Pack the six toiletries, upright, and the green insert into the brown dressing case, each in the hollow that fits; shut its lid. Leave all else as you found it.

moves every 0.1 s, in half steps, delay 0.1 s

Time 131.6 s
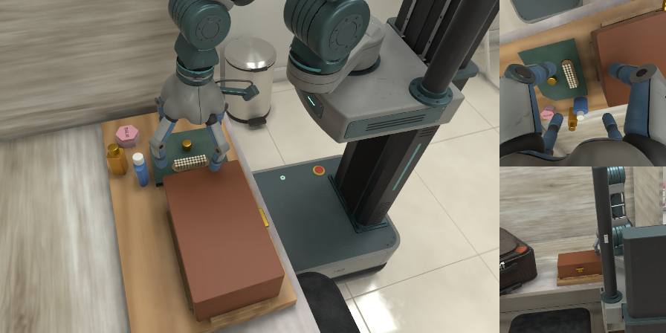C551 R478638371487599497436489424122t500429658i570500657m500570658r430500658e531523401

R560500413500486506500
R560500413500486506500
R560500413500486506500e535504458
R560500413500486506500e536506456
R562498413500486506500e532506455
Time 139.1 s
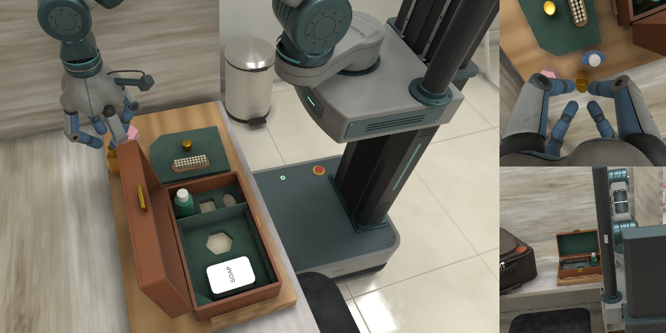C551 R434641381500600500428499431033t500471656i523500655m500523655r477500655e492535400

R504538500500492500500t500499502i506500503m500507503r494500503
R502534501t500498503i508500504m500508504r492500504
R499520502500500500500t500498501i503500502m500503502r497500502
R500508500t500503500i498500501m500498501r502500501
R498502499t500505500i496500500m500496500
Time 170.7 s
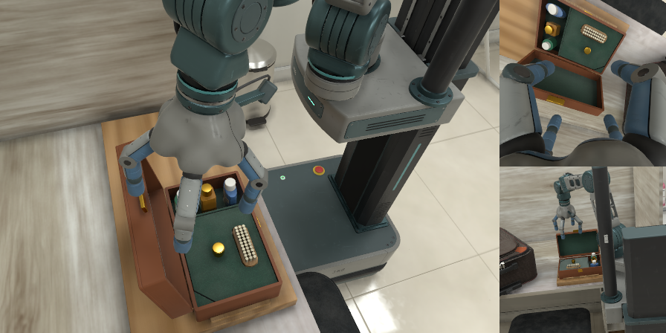C551 R479605321484598493482490402124t500428657i572500657m500571657r428500657e531526383

R440540468491550507500
R459562479494532504500
R480572490497516503500
R494564498
R500546500
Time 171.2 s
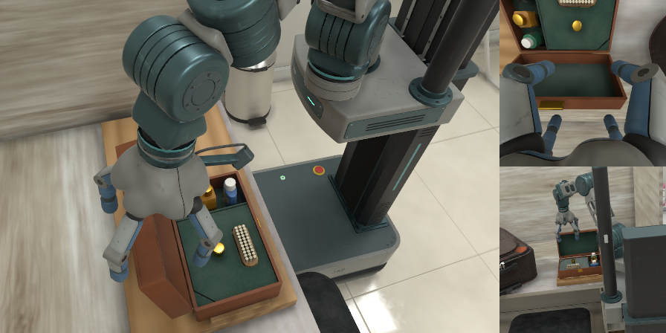C551 R470619316479598494457485411124t500428657i572500657m500571657r428500657e525531375

R502524501
hold
R500500500
hold
R502498501
R518488508501500498500
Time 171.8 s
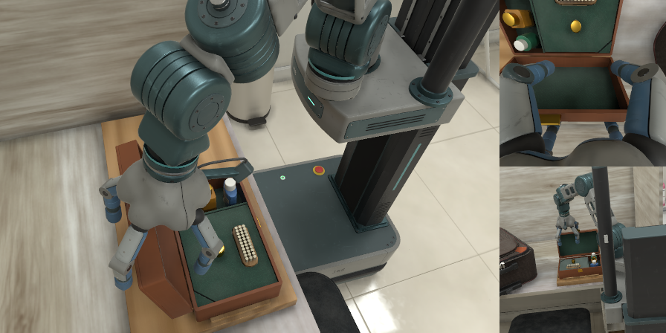C551 R470623316479597493457484411124t500428657i572500657m500571657r428500657e524532373

R540480514502500496500
R555476519500500494500
R562478522501500492500e540484523
R564492523504500491500
R565508521505500489500
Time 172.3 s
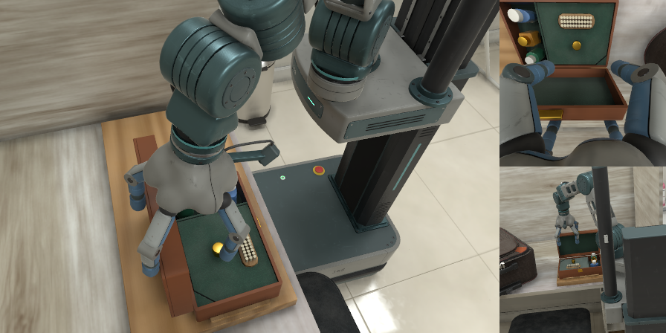C551 R480619320483598493457486411125t500428657i572500657m500572657r428500657e531528379

R555530519505500489500
R549546518504500491500
R546556515502500496500
R544558514498500506500
R540556513495500517500
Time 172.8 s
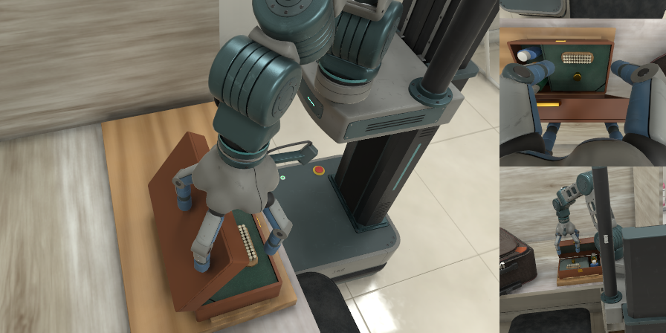C551 R497629325489599496456492411125t500428657i572500657m500572657r428500657e538527380

R536552513491500527500
R528544510489500532500
R522538509488500534500
R517534507491500533500t500501501
R515532506491500531500
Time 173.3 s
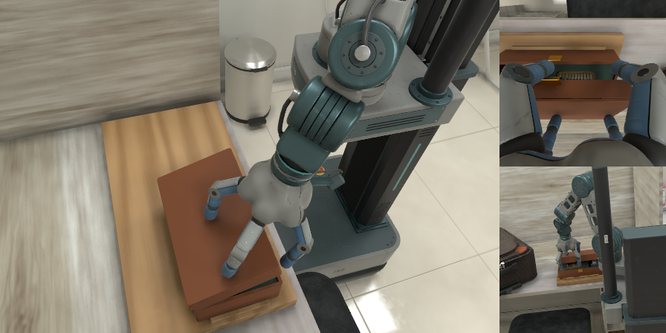C551 R504642328464592488460473412125t500428657i572500657m500572657r428500657e549527376

R511528505491500527500
R507524503492500525500
R506520502494500519500
R506516500496500516500t500501500
R502510501
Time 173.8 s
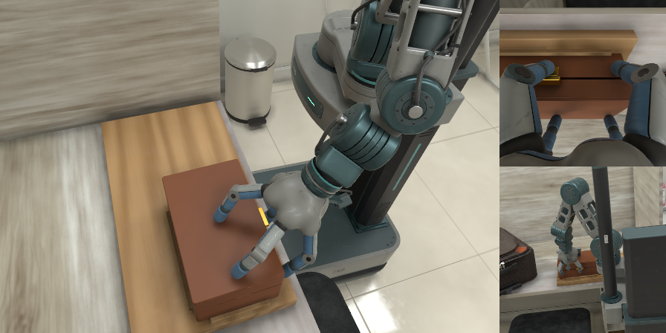C551 R506648329445581482468459415125t500428658i572500657m500572657r428500657e557532366

hold
hold
hold
R514492504502500494500
R521486507504500484500
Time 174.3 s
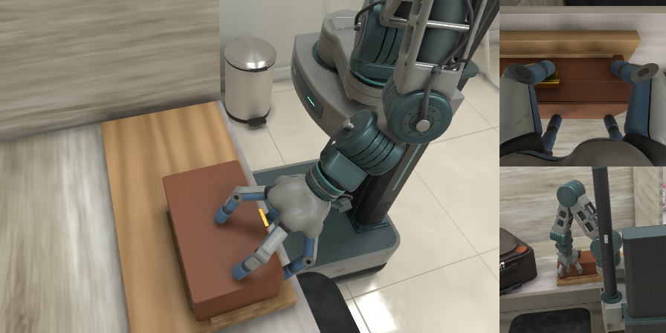C551 R506649329443580481469458415125t500428658i572500657m500572657r428500657e557533365

R517480507507500477500
R505478504510500472500
R498474499511500468500
R496470498512500466500
R496466498509500467500
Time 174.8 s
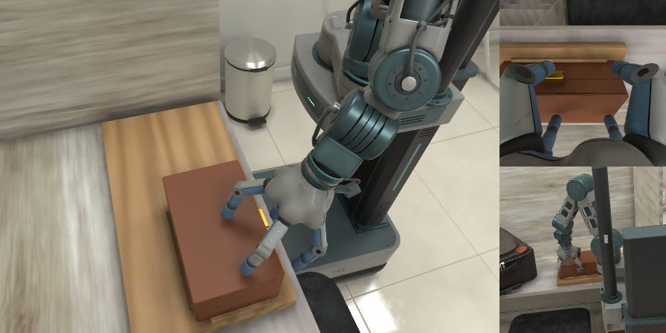C551 R510644330463592488460473412125t500428658i572500657m500572657r428500657e550526378

R496456498509500469500
R496436498507500479500
R496422498505498489500
R500434500
R500456500501500498500
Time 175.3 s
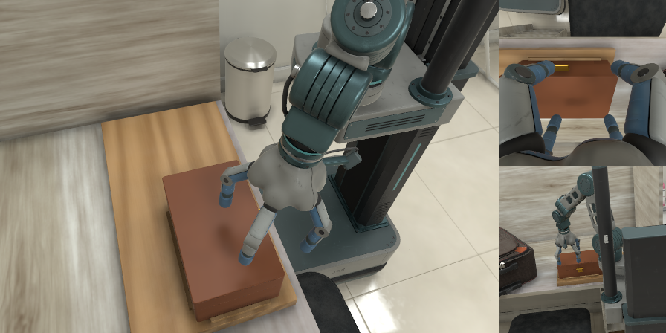C551 R510628330481598494457486411125t500428658i572500657m500572657r428500657e548524388

R498478499
hold
hold
hold
hold
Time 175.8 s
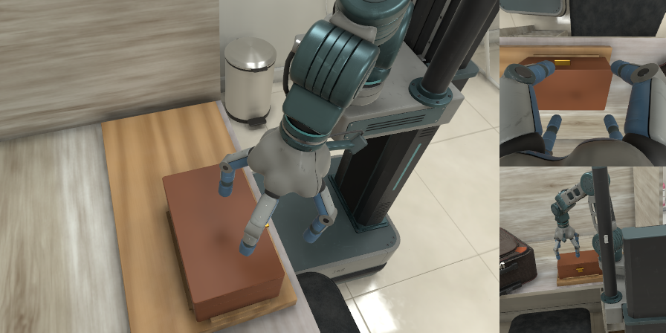C551 R509624330482598494457487411125t500428658i572500657m500572657r428500657e549524389

hold
hold
hold
hold
hold
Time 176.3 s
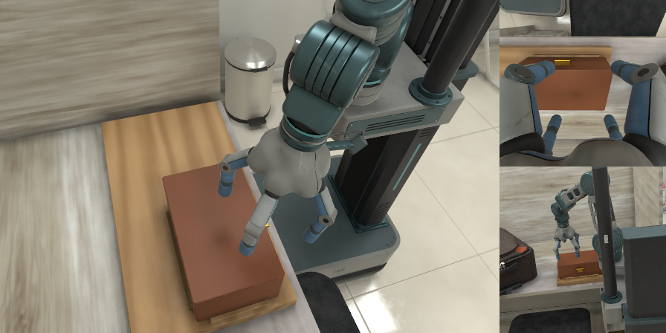C551 R509624330482598494457487411125t500428658i572500657m500572657r428500657e549524389

done
